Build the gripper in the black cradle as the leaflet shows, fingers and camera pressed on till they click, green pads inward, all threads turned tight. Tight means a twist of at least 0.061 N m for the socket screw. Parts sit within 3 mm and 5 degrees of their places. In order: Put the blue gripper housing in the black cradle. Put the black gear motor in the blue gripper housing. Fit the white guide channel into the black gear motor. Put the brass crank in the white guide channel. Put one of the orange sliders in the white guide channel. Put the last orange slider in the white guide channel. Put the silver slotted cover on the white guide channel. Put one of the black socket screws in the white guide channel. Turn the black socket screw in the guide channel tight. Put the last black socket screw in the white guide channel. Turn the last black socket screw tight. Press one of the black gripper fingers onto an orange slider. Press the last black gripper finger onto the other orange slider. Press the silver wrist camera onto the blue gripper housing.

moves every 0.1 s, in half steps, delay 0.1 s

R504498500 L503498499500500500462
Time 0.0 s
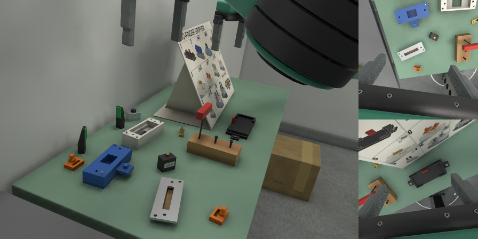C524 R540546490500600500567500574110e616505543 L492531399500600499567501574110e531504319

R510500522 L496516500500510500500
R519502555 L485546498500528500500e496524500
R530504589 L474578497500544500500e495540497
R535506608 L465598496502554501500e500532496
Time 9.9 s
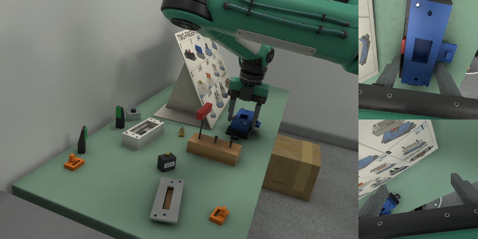C524 R559550552500600500567500574110e650510568 L560597473500600500592500461061e508508404

L486416480500508500500
L472402465500512500500
L458398448500516500500
L450400439500518500500
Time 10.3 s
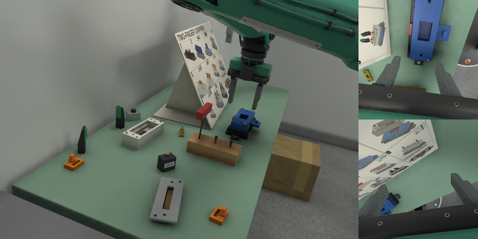C524 R559550552500600500567500574110e650510568 L556580468500600501590501455061e508499394

L446400437498518499500e509466392
L446402437498516499500
L445400436498516499500
L441412431500518500500
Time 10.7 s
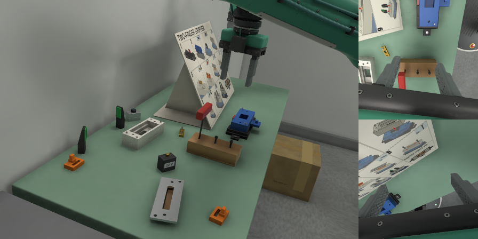C524 R559550552500600500567500574110e650510568 L544559455500600501583500445061e510492371

L432432422500518500500e524512398
L428474417497518501500e523528400
L430528421497516501500e521546415
L434572427499516502500
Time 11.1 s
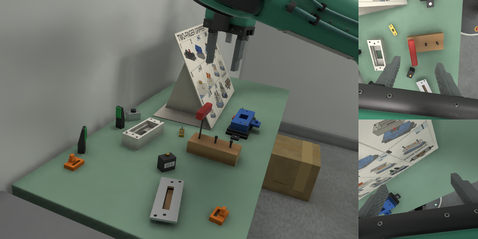C524 R559550552500600500567500574110e650510568 L530549439500600501575501434061e515495349

L439592434499518502500
L444600437499518502500
L446600437499516502500
L449596440499516502500
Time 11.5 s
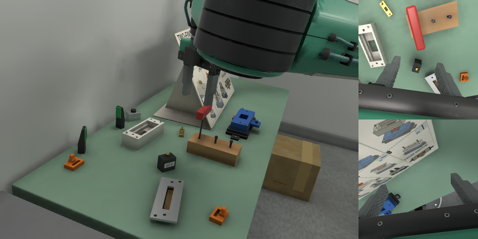C524 R559550552500600500567500574110e650510568 L517569425500600501566500425061e520508333

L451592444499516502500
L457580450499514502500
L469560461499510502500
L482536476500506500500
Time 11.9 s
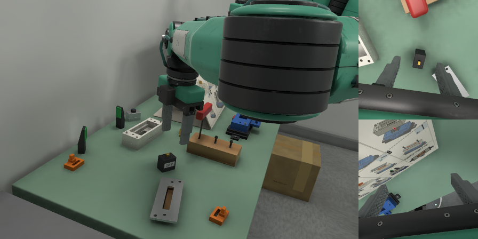C524 R559550552500600500567500574110e650510568 L507587414500600500558500419061e525516324

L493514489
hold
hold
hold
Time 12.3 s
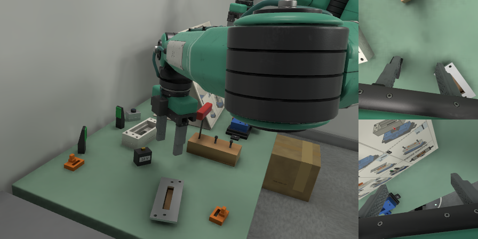C524 R559550552500600500567500574110e650510568 L505590412501600500556500417061e526517323

L466496511501504503485e486488520
L433498519501506503500e475482536
L432510518500506500500
L451524513500506500500
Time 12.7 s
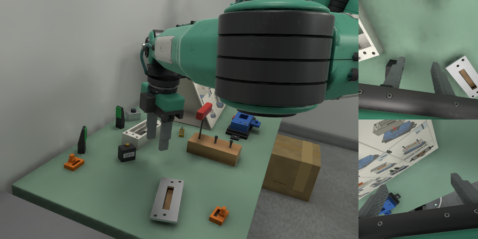C524 R559550552500600500567500574110e650510568 L496591414500600500554501416046e524515326

L476530505
L495528501
L503524499
L503518499
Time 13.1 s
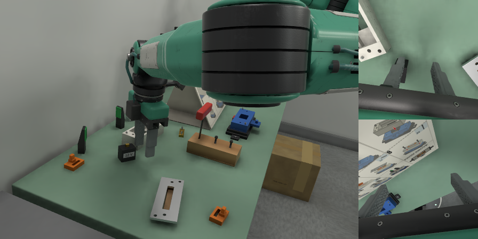C524 R559550552500600500567500574110e650510568 L491597415500600500552500415046e521515330

L503510499
hold
hold
hold
L503478499
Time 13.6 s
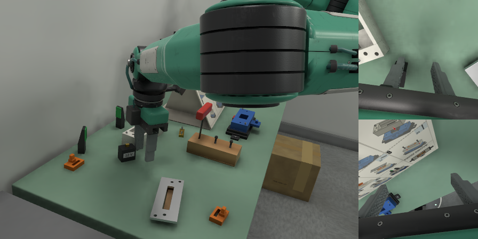C524 R559550552500600500567500574110e650510568 L491599415500600501552500415046e521516331

L499460502
L480454507
L458464513
L454488515
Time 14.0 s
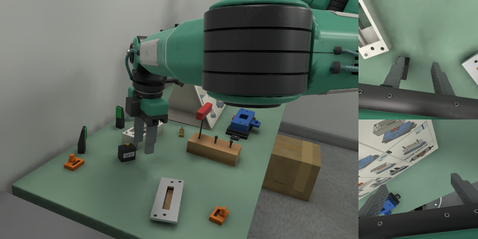C524 R559550552500600500567500574110e650510568 L490593416500600501552501415046e521515330

L463514511
L481526505e486498524
L495530501e490500517
L503524499e493500517
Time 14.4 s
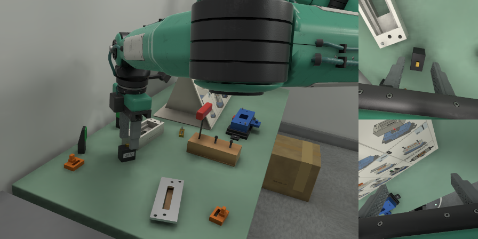C524 R559550552500600500567500574110e650510568 L481595418500600500552500415046e518514335

L503520499
hold
hold
hold
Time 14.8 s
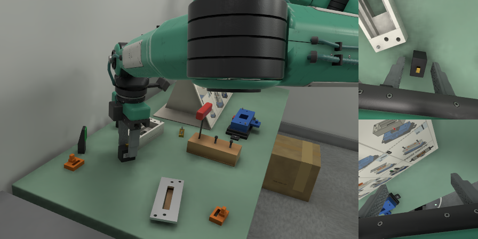C524 R559550552500600500567500574110e650511568 L481599418500600501552500415046e517514337

hold
L503498499499500502460
L503498499499500502460
L504498500500500500460
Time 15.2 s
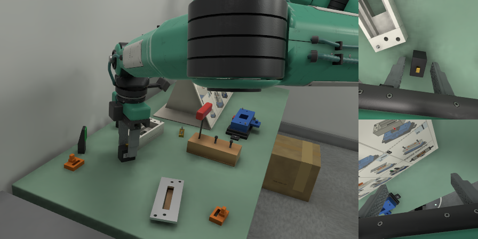C524 R559550552500600500567500574110e650511568 L481599418499600500552500415034e517514337

L504498500500500500476
L503494499
L508474498500498500500
L518452497500496500500
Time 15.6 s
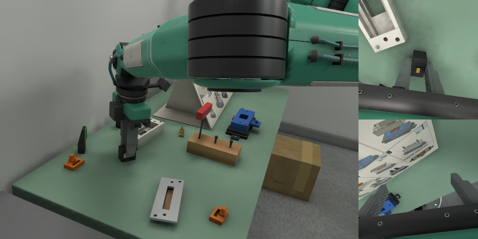C524 R559550552500600500567500574110e650511568 L482599418499600500552500415023e518514336

L549438487500492500500
L582434474500488500500
L603438465501484498500
L613444461499484497500
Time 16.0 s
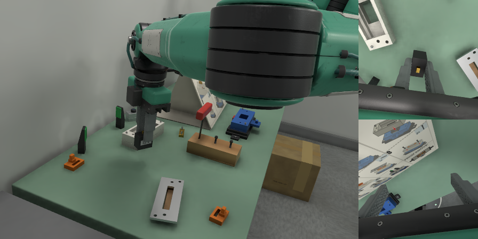C524 R559550552500600500567500574110e650511568 L493586414499600500558501419023e522515328

L618448464499484497500
L618450476498484499500
L619454502498484499500
L614462534499484497500
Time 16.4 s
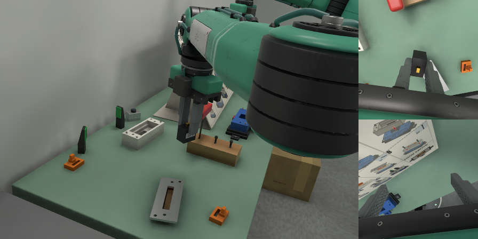C524 R559550552500600500567500574110e650511568 L517576408499600500568501426023e532519316

L598474570499484497500e446452570
L579486599498482499500e422432615
L566494614500482500500e421430641
L564498618501484498500e433436653
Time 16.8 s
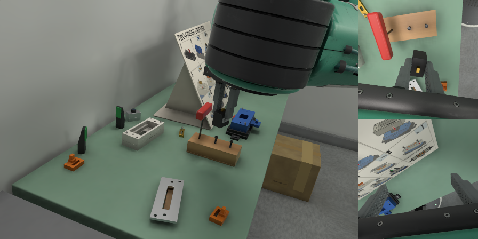C524 R559550552500600500567500574110e650511568 L535572423499600499576500435023e522510329

L563498619501484498500
L562496621502484501500
L562498621502484501500
L562498624503484499500e487468666
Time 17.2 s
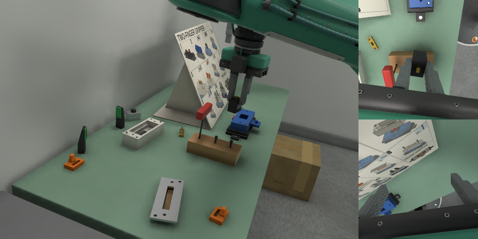C524 R559550552500600500567500574110e650511568 L548571448499600499583501444023e510499361

L562500621501482498500e500474660
L561504618501482498500e511484654
L551526599502484501500e513504630
L539550576502486501500e511522601
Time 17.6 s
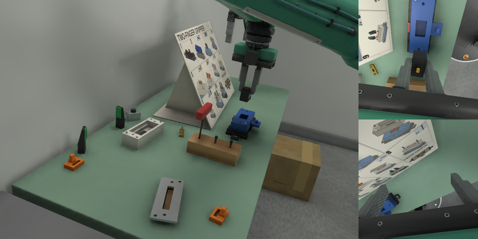C524 R559550552500600500567500574110e650511568 L559572472500600499589500455023e510493394

L522562543503488499500e505534563
L507558516503492499500e502532533
L502536501
L501514498
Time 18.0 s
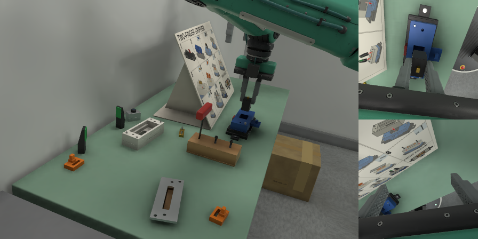C524 R559550552500600500567500574110e650511568 L563584479500600500592500461023e511498409

hold
hold
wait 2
L501500498
L499500497
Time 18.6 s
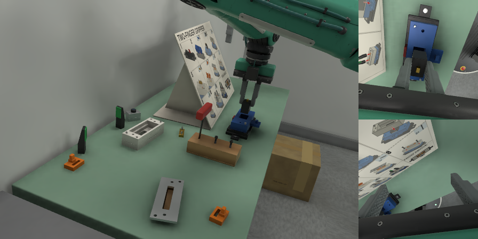C524 R559550552500600500567500574110e650511568 L563585480500600500592500461023e511499409

hold
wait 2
L503500499
L501504498
L501506498
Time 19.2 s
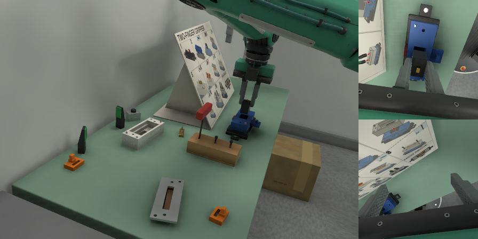C524 R559550552500600500567500574110e650511568 L563585479500600500592500461023e511499409

L501508498
L501508498
L501506498
L501506498
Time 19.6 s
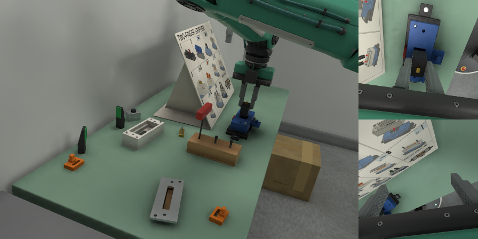C524 R559550552500600500567500574110e650511568 L563587479500600500592500461023e511500409

L501504498
L503504499
L503504499
L501506498
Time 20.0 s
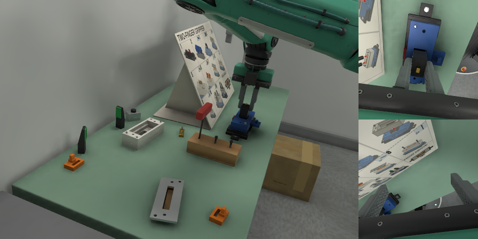C524 R559550552500600500567500574110e650511568 L563589479500600500592500461023e511501409

L501508498
L501510498
L501510498
L501510498
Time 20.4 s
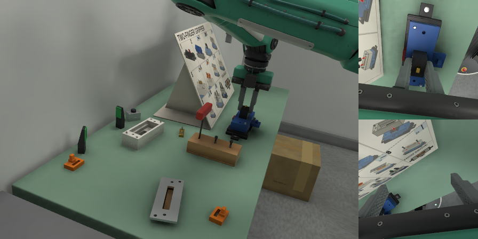C524 R559550552500600500567500574110e650511568 L563591479500600500592500461023e510502410

L501510498
L501508498
L501506498
L501504498
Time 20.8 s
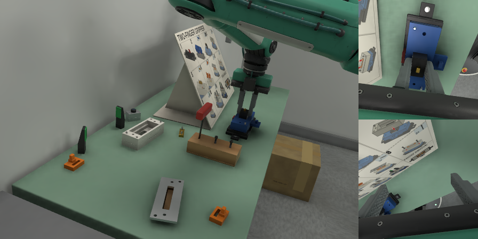C524 R559550552500600500567500574110e650511568 L563593479500600500592500461023e510504410

L501504498
hold
L503502499
hold
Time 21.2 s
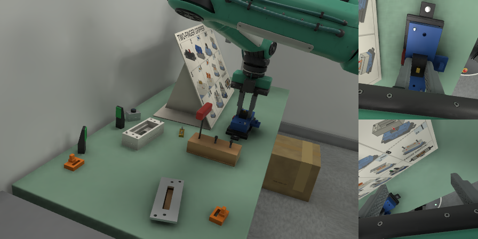C524 R559550552500600500567500574110e650511568 L563594479500600500592500461023e510505410

hold
L501498498
hold
hold
hold
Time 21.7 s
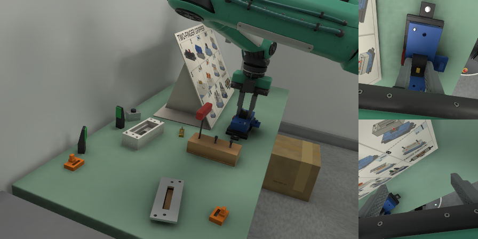C524 R559550552500600500567500574110e650511568 L563594479500600500592500461023e510505410

L501498498500500500540
L501498498500500500540
L501498498500500500540
L503498499500500500523
hold
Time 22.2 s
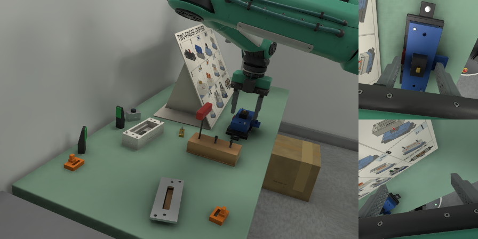C524 R559550552500600500567500574110e650511568 L563594479500600500592500461066e510505410

hold
L501492498
L501470498
L492446493
